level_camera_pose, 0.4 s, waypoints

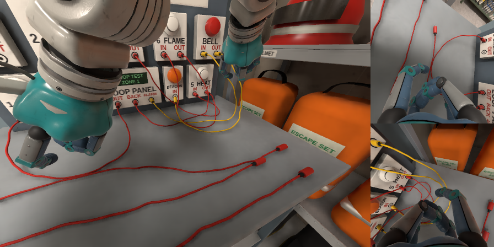R 147 65 375, 27 71 66, 8 66 -74, 0, tips 0 24 79, 17 0 123, 0 -5 97, -16 0 123. L -185 130 139, -62 78 6, -78 -62 7, 0, tips 0 -24 79, 17 0 123, 0 6 96, -17 0 123. Base. Head 0 32. Camera 246, 0 53 85, 100 0 0
R537516344527571566508566426000t500500500i500500500m500500500r500500500 L454533285438578506422438507000t500500500i500500500m500500500r500500500 B500500500 E500500

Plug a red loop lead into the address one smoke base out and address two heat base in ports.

R542526334546571553471569434000t500499504m500494490 L441535285439578487424438484000t500501504m500507489
